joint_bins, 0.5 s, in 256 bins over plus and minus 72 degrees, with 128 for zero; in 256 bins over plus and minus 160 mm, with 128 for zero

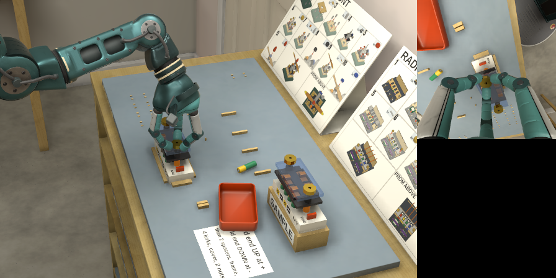R joints 14 22 77 -35 -81 -117, 506 -171 941, -1 1 -100, -23 97 1, 18, tips 0 -18 152, 14 8 151, -14 8 151. Torso joints 835. Base. Camera -174 -954 1737, 56 57 -61, 72 -69 2

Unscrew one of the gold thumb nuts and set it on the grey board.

139 119 142 176 155 43 5 128 128 128 128 128 128 128 128 128 128 128 128 128
